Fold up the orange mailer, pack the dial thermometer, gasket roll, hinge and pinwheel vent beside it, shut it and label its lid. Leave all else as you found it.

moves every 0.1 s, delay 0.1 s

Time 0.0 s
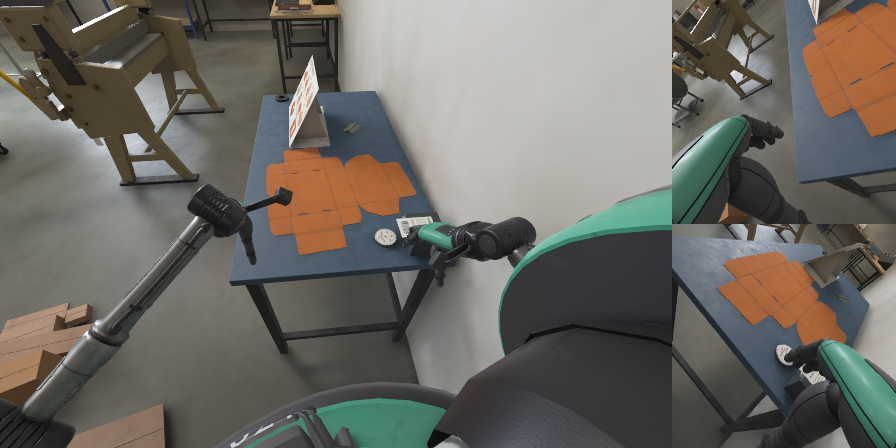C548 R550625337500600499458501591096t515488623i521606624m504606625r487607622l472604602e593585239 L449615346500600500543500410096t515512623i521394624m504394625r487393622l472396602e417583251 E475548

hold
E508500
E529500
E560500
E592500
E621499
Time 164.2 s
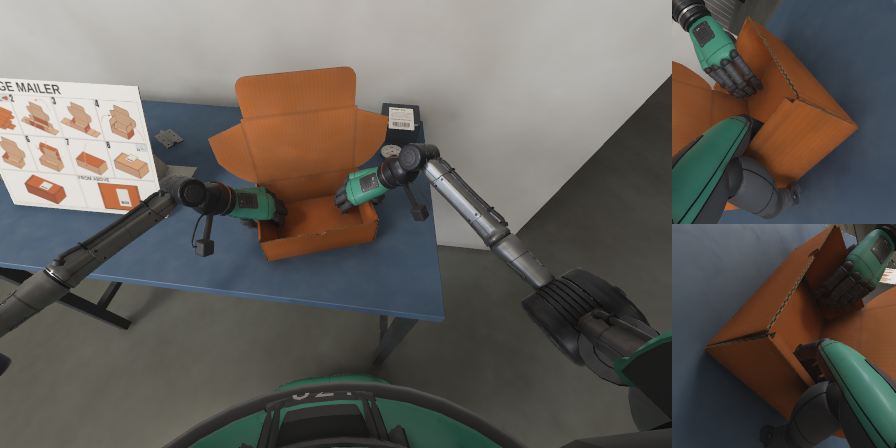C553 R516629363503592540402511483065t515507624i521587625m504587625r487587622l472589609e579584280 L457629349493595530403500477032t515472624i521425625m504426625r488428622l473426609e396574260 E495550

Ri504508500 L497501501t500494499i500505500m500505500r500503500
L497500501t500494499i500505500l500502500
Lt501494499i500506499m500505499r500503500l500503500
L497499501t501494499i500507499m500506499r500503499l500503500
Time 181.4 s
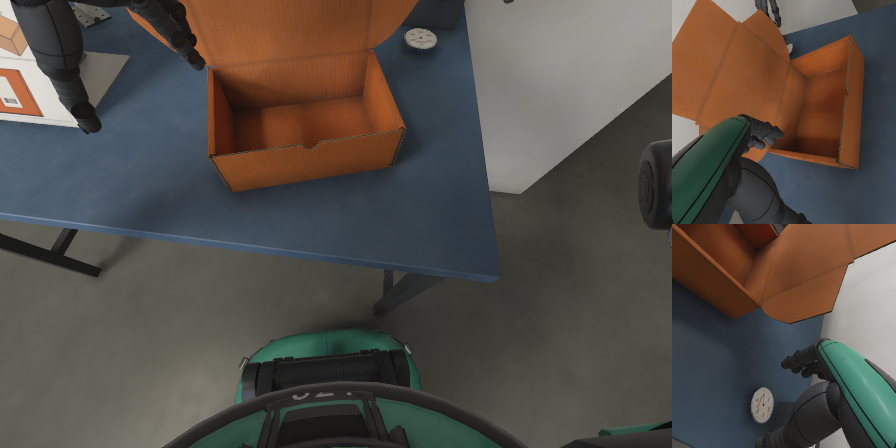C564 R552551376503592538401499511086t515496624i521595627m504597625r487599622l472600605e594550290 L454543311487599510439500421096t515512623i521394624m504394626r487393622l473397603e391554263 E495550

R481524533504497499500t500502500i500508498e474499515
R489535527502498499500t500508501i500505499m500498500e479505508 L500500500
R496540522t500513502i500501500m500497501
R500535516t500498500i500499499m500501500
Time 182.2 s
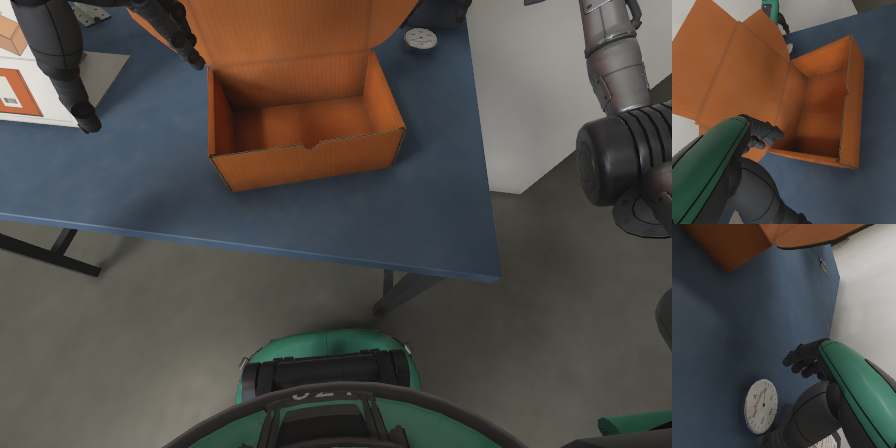C564 R546572394503591542400500506087t515496624i521599625m504598625r487599622l472599605e580550297 L454543311487599510439500421096t515512623i521394624m504394626r487393622l473397603e391554263 E495550

hold
hold
hold
hold
hold
hold
hold
hold
hold
hold
hold
R500500500
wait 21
R500501501
R500510505
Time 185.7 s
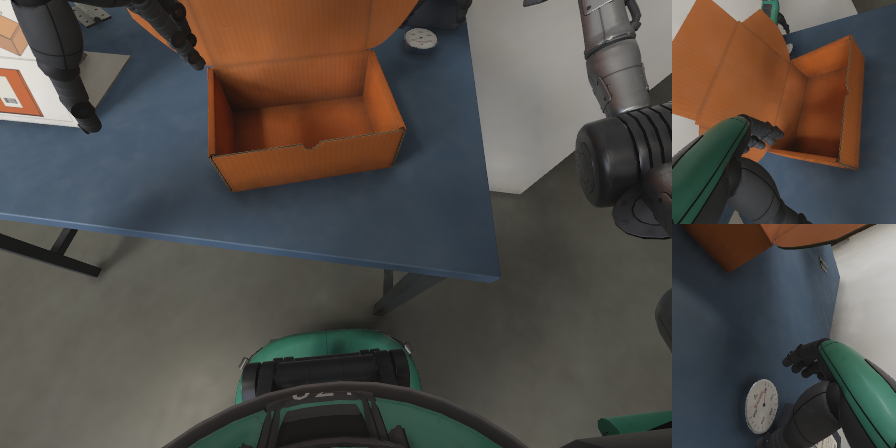C564 R546572394503591542400500506087t515496624i521598625m504598625r487599622l472599605e580550297 L454543311487599510439500421096t515512623i521394624m504394626r487393622l473397603e391554263 E495550

R500518510
R500520511
R499517509t500503500i500498500m500497500r500498500
R500514507t500505500i500495500m500495500r500496500l500498501
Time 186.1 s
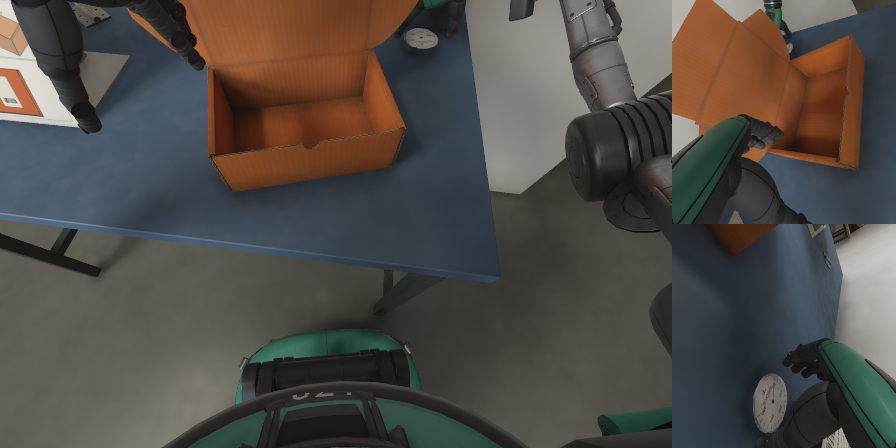C564 R546579398503591542400500506087t515496624i521598625m504598625r487599622l472599605e577549299 L454543311487599510439500421096t515512623i521394624m504394626r487393622l473397603e391554263 E495550

R500512505t500505500m500495500r500496500
Rt500505500i500496500m500495500r500496500
Rt500505500i500496500m500495500r500496500l500497501
R501501500t500505500i501495500m500495500r500496500l500497501
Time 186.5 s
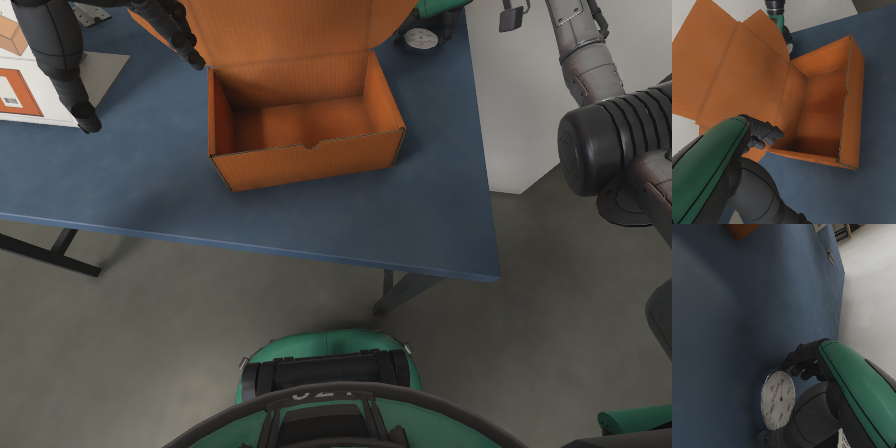C564 R546583400503591542400500506075t515502624i520593625m504592625r488594622l472597606e574548300 L454543311487599510439500421096t515512623i521394624m504394626r487393622l473397603e391555263 E495550

Rt500505500i501495500m500495500r500496500
Rt500505500i501495500m500495500r500495500l500496502
Rt499500500i500494500m500499500r500495500l500491502
Rt500499500i500494500r500495500l500490502
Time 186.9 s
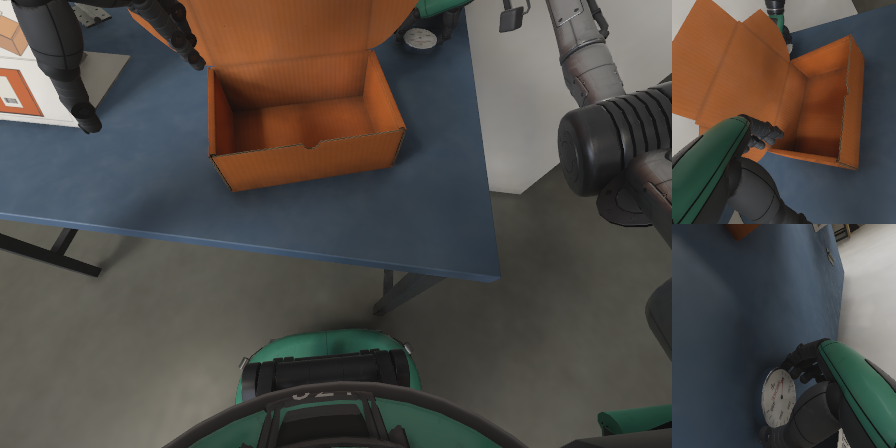C564 R546583400502591542400500506068t515506624i521590625m504587625r488588622l472592608e574548300 L454543311487599510439500421096t515512623i521394624m504394626r487393622l473397603e391555263 E495550

Ri500494500r500495500
Rt500501500i501498500
Rt500514500i500494501m500497500
Rt501525498i500488500m500494499
